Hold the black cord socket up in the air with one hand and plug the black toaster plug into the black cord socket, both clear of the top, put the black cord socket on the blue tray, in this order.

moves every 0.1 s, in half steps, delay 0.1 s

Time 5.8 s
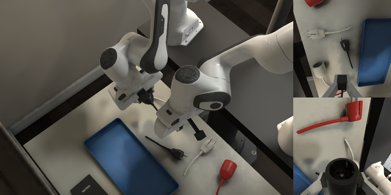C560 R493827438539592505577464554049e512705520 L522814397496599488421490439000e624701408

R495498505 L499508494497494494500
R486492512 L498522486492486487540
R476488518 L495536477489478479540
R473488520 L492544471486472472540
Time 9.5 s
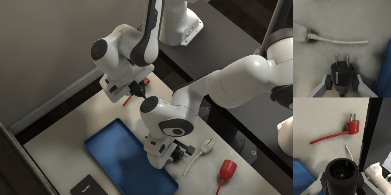C560 R486823444539592505577464553049e513703524 L520847388532592479444500417035e591718394

R499492496496506488500 L505448505495516507500
R499486494493512479500 L510450511490532512500
R498480488488516471500 L512458516486546514500
R498474486484520462500 L517468520481560519500
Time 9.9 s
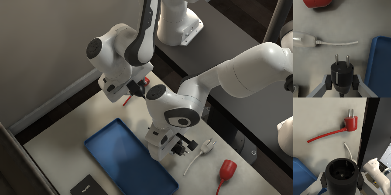C560 R486821443548588500576459551049e511703524 L521836389523593471433493426035e600711398

R500470484484522456500 L518476524479568523500
R501468476481524454500 L511478535479570525500
R501466467481524454500 L498476545481568525500
R500462462481524454500 L484472559481568523500
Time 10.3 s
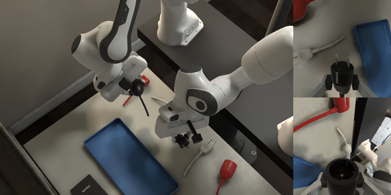C560 R486815439570568480568443545049e507704523 L524829395486587453409470471035e613704405

R503460453481524454500 L472470571481568521500
R504456447482524456500 L463466582479566523500
R506456443484524456500 L458464585481566523500
R508456442482524456500 L456462587481566523500
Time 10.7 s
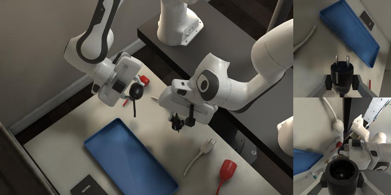C560 R487806429583538459554428543049e501707520 L518823410447574459415453525035e619703408

R506460445482522458500 L457466583481562521500
R510468454485520464500 L460472571484554518500
R513478466490516471500 L460476548488542514500
R517488477493510483500 L467482525491526509500
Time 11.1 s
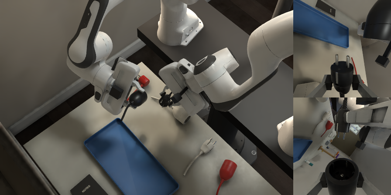C560 R489797417582507443538419545049e496710516 L509815429421559481446449566035e617703410

R516496488497506490500 L473488508497514505500
R514502496 L479492495500506502500
R510504499 L484494488
L491494491
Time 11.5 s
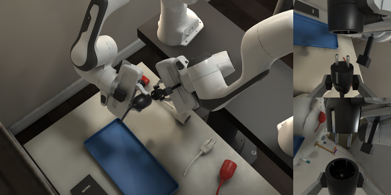C560 R492796413579498439533417546049e496711515 L503812431417555490458449575035e614704409

L495496495
hold
L500498500
hold
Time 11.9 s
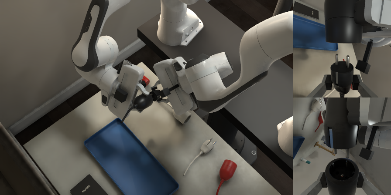C560 R493796413579498439533417545049e496711515 L501811430417554490458449575035e614704409

hold
L497498496498502500500
L495494493
L492488489500502498500
